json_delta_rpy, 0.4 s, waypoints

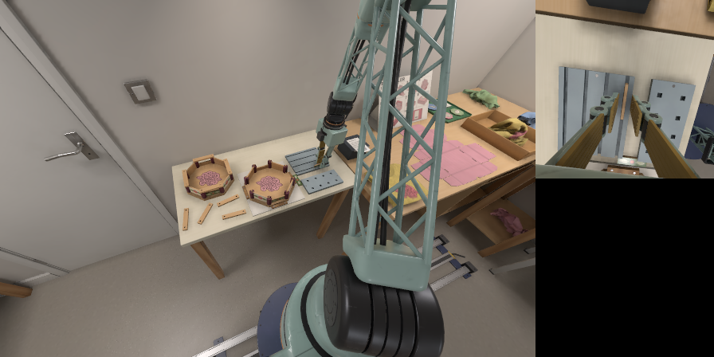R 633 -350 42, 0 0 -100, -100 0 0, 26. Camera 51 182 807, 59 -23 -78, -36 -93 0

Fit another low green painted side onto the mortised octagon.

{"arm": {"position": {"x": -0.1, "y": 0.4, "z": -3.3}, "rotation": {"roll": -0.1, "pitch": -0.1, "yaw": 0.0}}}
